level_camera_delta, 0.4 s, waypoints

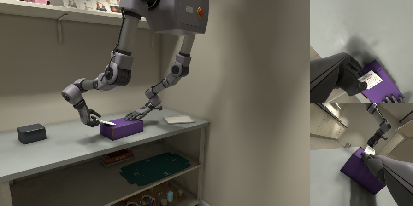R -109 435 1331, -27 93 -23, -68 -36 -64, 29, tips 55 104 75, 30 143 98, 5 153 103, -20 144 99, -44 122 85. L -327 336 1140, 69 35 64, 25 -94 24, 16, tips 14 -32 124, 22 -62 125, 5 -62 126, -11 -40 65, -27 -38 60. Base. Camera 461, 0 21 98, 100 0 0

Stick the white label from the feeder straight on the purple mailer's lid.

R503505500502500496485t500500500i500499500m500491509r500498500l500500501 L499488499512500488500t500500500i500501500m500500500r500500500l500500499 B500500500
